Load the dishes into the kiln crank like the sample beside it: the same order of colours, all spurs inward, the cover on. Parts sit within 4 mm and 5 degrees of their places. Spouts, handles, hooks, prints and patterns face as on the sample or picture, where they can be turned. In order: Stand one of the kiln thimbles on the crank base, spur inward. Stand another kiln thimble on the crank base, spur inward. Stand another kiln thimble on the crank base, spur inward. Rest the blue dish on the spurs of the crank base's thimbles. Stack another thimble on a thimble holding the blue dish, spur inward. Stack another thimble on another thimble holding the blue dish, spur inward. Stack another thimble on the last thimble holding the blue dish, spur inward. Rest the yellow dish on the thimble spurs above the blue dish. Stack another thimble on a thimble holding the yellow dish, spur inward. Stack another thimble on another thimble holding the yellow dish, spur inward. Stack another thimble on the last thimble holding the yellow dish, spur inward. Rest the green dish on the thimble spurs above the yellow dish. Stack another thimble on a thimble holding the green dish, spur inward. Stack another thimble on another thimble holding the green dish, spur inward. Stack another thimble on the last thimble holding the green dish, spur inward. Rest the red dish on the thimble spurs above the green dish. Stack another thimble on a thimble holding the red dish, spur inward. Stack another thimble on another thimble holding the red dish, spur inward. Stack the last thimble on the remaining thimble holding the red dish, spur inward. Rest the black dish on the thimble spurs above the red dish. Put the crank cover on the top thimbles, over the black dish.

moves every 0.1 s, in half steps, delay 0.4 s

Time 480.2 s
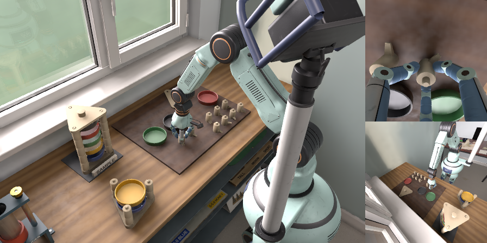C542 R502751501500600500412500452025t500479646i518510647m482510647e538617468

R498456499
R495434493500498500500
R488420484500496500500
R471422464500488500500
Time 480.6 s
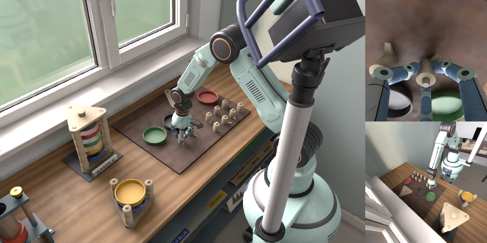C542 R502751501500600500412500452024t500480646i517510646m483510646e538617468

R454434443498482499500
R440452429498478499500
R433466422500476500500
R431476418500476500500
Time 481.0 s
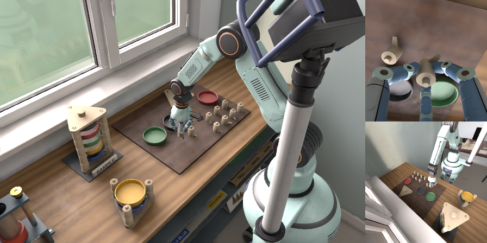C542 R501738499500600501413500451024t500480646i517510646m483510646e542609462

R432480416499478502500
R432482416499478502500
R432482416500476500500
R431480418500476500500
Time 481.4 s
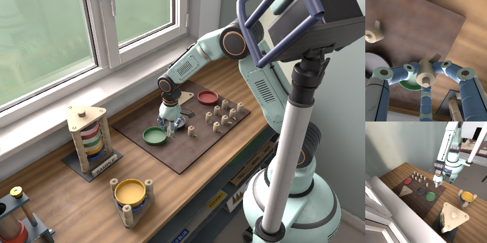C542 R488727485500600501422500438024t500480646i517510646m483510646e541604452

R430480417499476502500
R431480415499476502500
R431480415499478502500
R431480418499478502500
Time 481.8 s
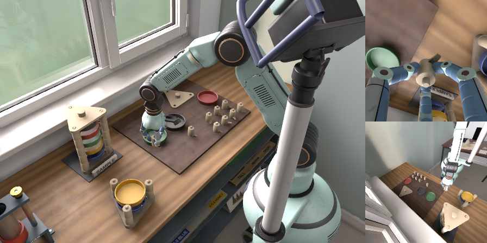C542 R473722466500600501434501425024t500480646i517510646m483510646e536604443

R431482418499476502500
R434486421500480500500
R440490426500484500500
R455500445499490502500
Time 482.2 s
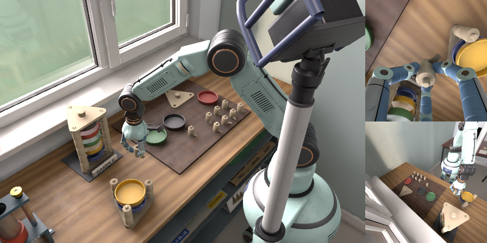C542 R458718448500600501448501414023t500480646i517510646m483510646e529607434

R474508469499496502500
R488506487i473483481
hold
R500500500
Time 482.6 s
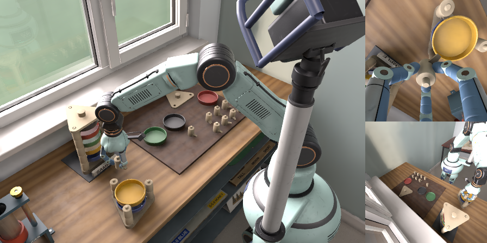C542 R444715430500600501462501407023t500480646i517510646m483510646e521614426

hold
R500502500
R500516500
R500530500
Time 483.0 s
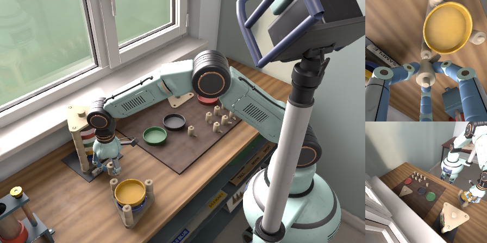C542 R440716426499600501464500407023t500480646i517510646m483510646e519617424

R499538502500502500500
R497538500
R500530500
R500524500
R500518500
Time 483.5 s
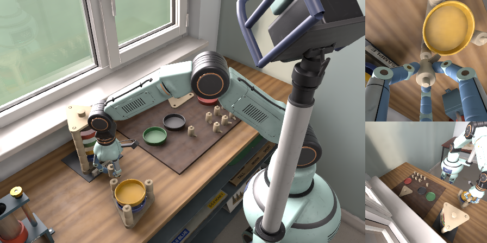C542 R440719426499600500464500407023t500480646i517510646m483510646e518618425

R500516500
hold
hold
hold
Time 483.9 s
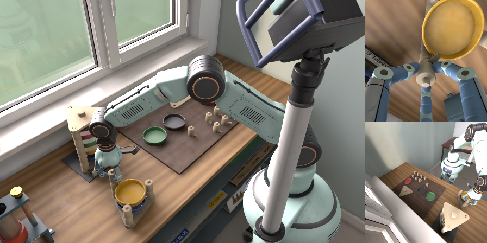C542 R440726426499600500463500407023t500480646i517510646m483510646e516621425

R500502500t500516492i479487487m521488487
Rt500506498i492495497m508495497
Rt500499500i501500500m499500500
R500498500t500497500i503502500m497502500
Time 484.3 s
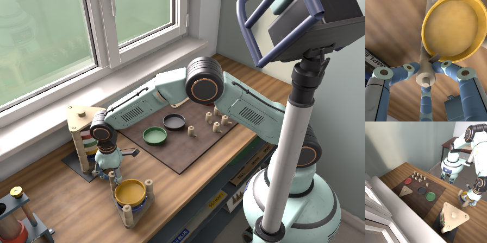C542 R440728426499600500463500407023t500480646i517510646m483510646e515622425

R500480500t500495500i504502500m496502500
R502458501t500493500i506504500m494504500
R509446511500502500500t500495500m495503500
R523446525500504500500i503502500m497502500
R543458548498508499500
R558474567498512499500
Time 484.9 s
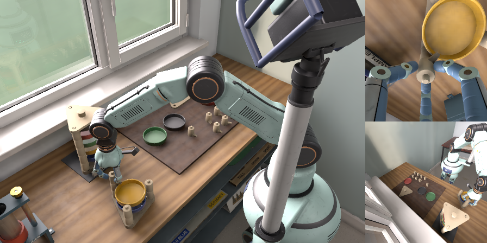C542 R440727426499600500463500407031t500476646i520511646m480511646e516621425

R566490579500514500500
R571502586500514500500
R570508583501514498500
R570510583501516498500
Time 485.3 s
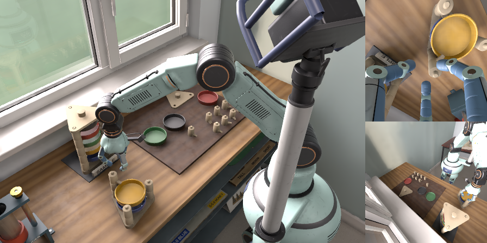C542 R446715434499600500459500409041t500472646i524514647m475514646e522613427

R570512583500516500500
R572514585498516499500
R573516583500516497500
R572518585501516498500
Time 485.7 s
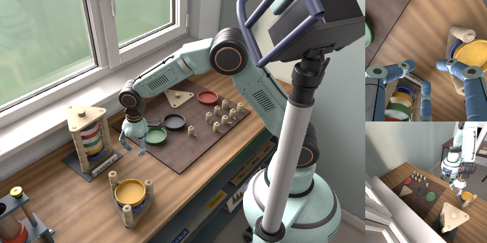C542 R462716452499600500449499414041t500472646i524514647m475514646e532605435

R569518582501514498500
R569520582501514498500
R570520583501516498500
R572520582501516498500
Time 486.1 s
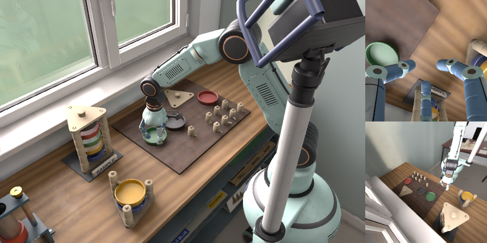C542 R478719470499600499439499421041t500472646i524514647m475514646e539602443

R572518582501514498500
R572518582501514498500
R572520582501516498500
R572520585501516498500
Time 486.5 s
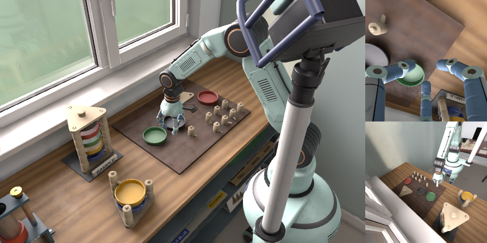C542 R494723489499600499430499429041t500472646i524514647m475514646e545601452

R570520583500516500500
R570520583500516500500
R570520583501516498500
R570522581501514498500
